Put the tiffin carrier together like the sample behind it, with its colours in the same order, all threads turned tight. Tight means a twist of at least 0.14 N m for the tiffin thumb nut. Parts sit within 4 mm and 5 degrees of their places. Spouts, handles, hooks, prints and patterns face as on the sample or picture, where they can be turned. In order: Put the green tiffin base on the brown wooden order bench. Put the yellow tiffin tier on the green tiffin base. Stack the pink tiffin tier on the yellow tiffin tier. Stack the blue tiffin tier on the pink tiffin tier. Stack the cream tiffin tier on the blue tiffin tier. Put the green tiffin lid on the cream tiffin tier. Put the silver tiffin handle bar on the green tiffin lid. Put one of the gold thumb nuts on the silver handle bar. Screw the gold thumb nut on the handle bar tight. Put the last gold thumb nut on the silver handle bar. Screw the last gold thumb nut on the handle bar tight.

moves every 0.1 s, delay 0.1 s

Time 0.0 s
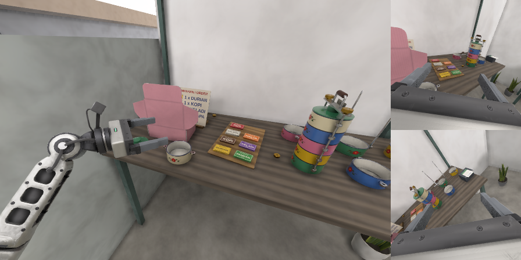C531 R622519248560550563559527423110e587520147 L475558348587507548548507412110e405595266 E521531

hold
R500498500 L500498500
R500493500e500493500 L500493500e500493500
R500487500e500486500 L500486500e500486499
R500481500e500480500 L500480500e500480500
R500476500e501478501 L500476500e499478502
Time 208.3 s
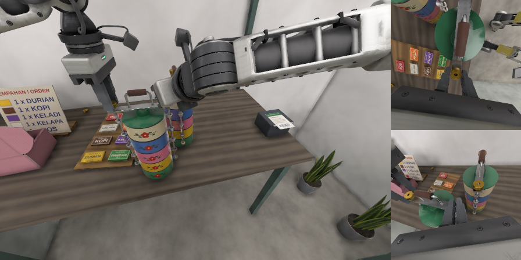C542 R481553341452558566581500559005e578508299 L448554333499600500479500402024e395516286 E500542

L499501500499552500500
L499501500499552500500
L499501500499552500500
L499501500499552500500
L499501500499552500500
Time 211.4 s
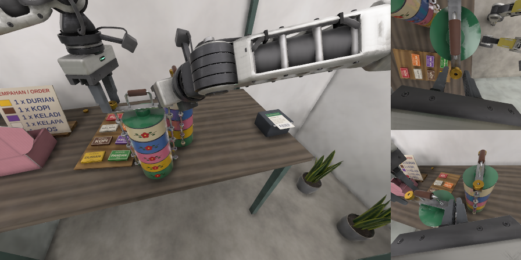C542 R481553341452558566581500559005e578508299 L447555333499600500514500401034e395515286 E500542

L501500500500448500500
L500500500500448500500e501493498
L500500500501447501500
L500499500501447501500
L501500500501448500500
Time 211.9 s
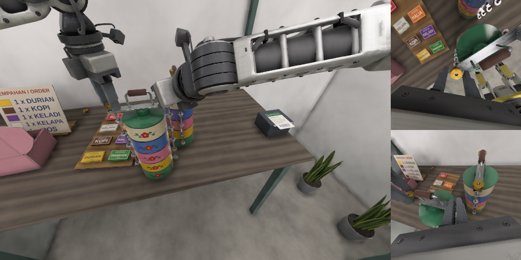C542 R481553341452558566581500559005e578508299 L447555333499600500594501466034e395512285 E500542

L501500500500447500500
L500500500500447500500
L500500501500447500500e501493498
L500500500501448500500
L500500500501448501500
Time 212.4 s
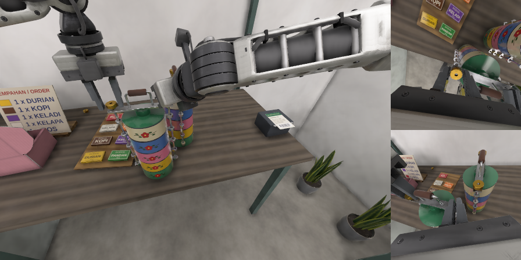C542 R481553341452558566581500559005e578508299 L447555333500600500581500559034e396509284 E500542

L500500500500447501500
L501500500500447500500
L500500500500447500500e501492497
L500500500500447500500
L500500500500459500500
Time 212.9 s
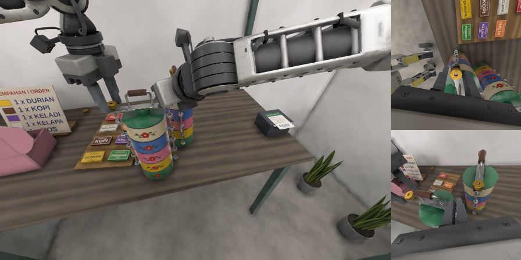C542 R481553341452558566581500559005e578508299 L447555333499600500505501600034e396506283 E500542

L500500500500480500500
hold
hold
L501500500500501500483
hold
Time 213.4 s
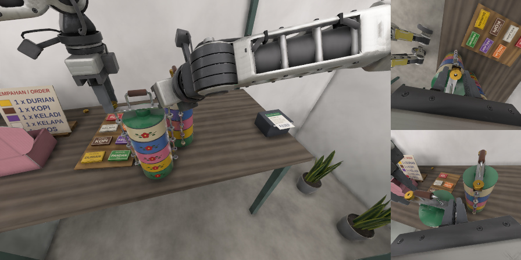C542 R481553341452558566581500559005e578508299 L447555333500600500478500598024e396506283 E500542

hold
hold
L500500500500503500491
L500500500500522500500
L500500500500541500500
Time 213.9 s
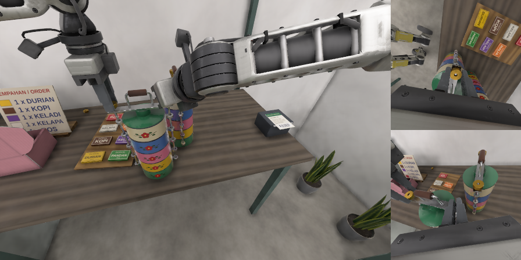C542 R481553341452558566581500559005e578508299 L447555333499600500492500600024e396506283 E500542

L500500500500551500500
L500500500500553500500
L500500500499553500500e500503501
L500500500499552500500
L500500500499552500500
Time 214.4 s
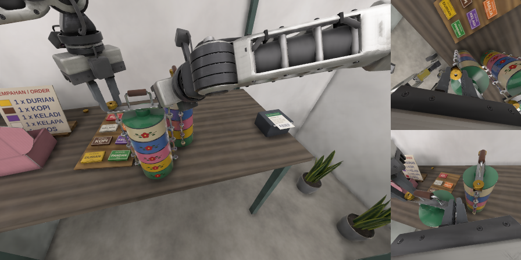C542 R481553341452558566581500559005e578508299 L447555333499600500577501564024e396509284 E500542

L500500499499553500500
L500500499500553500500
L500500499500553500500e499503501
L500500500499553500500
L500500500499552500500
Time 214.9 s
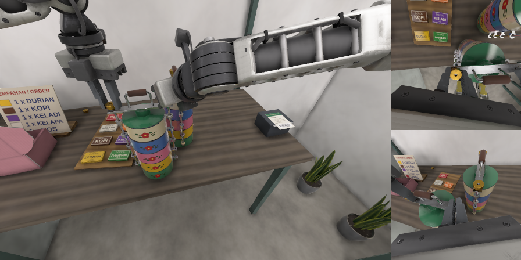C542 R481553341452558566581500559005e578508299 L448555333499600500592501462024e395512285 E500542

L499500500499552500500
L499500500499553500500
L499500500499553500500e499503500
L499500500499553499500
L499500500499552499500
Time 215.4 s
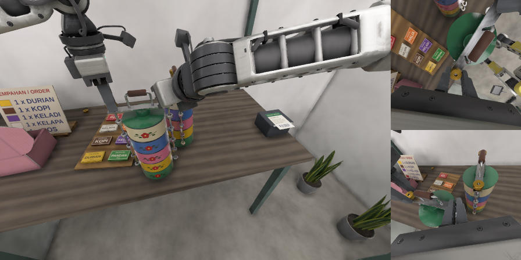C542 R481553341452558566581500559005e578508299 L448555333499600500520500402024e395515286 E500542

L499500500499552500500
L499500500500553500500
L499500500500553500500e500501500
L499500501499552500500
L499500501499552500500
